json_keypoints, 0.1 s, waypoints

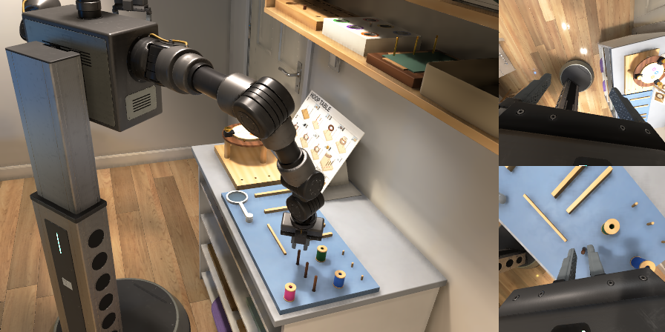R 144 -664 90, 32 13 -94, 37 -93 0, 22. L 420 222 499, 0 0 -100, 42 -91 0, 110. Base. Camera -809 -1058 930, 74 45 -50, 54 -84 5
{"right": {"points": [105.2, -679.5, 203.1, 136.0, -644.9, 90.4, 151.2, -683.5, 90.4]}, "left": {"points": [419.4, 222.2, 618.7, 447.0, 163.2, 498.8, 392.0, 281.0, 498.6]}, "base": [0.0, 0.0, 0.000]}

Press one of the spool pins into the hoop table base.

{"right": {"points": [106.0, -678.2, 191.1, 136.3, -644.7, 78.0, 151.6, -683.3, 78.3]}, "left": {"points": [419.9, 221.6, 618.6, 447.4, 162.6, 498.7, 392.5, 280.4, 498.6]}, "base": [0.3, -0.2, -0.001]}
